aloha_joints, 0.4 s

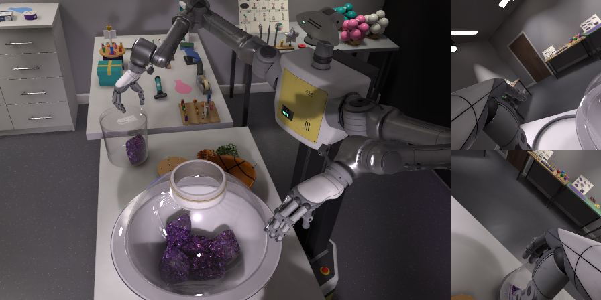R joints 78 98 -83 120 77 -61 60, 571 -469 339, -19 5 -98, 95 -24 -20, 59, tips 12 13 134, 25 89 135, 6 89 136, -11 89 131. L joints 84 108 -70 109 -97 43 -148, 596 433 507, 38 0 -93, -93 0 -38, 104, tips 9 10 133, 25 -112 135, 6 -113 135, -11 -113 131. Torso joints 763. Base. Camera 1102 822 1204, -49 -62 -62, -81 59 5
[1.468, 1.880, -1.228, 1.898, -1.689, 0.751, -2.576, 1.00, 0.009, 0.010, 0.133, 0.025, -0.112, 0.135, 0.006, -0.113, 0.135, -0.011, -0.113, 0.131, 1.367, 1.710, -1.443, 2.092, 1.350, -1.073, 1.041, 0.57, 0.012, 0.013, 0.134, 0.025, 0.089, 0.135, 0.006, 0.089, 0.136, -0.011, 0.089, 0.131, 0.763, 0.000, 0.000, 0.000]

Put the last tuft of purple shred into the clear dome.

[1.469, 1.879, -1.228, 1.898, -1.691, 0.752, -2.575, 1.00, 0.009, 0.010, 0.133, 0.025, -0.112, 0.135, 0.006, -0.113, 0.135, -0.011, -0.113, 0.131, 1.244, 1.760, -1.480, 1.955, 1.335, -0.951, 0.989, 0.57, 0.012, 0.013, 0.134, 0.025, 0.089, 0.135, 0.006, 0.089, 0.136, -0.011, 0.089, 0.131, 0.763, 0.000, 0.000, 0.000]
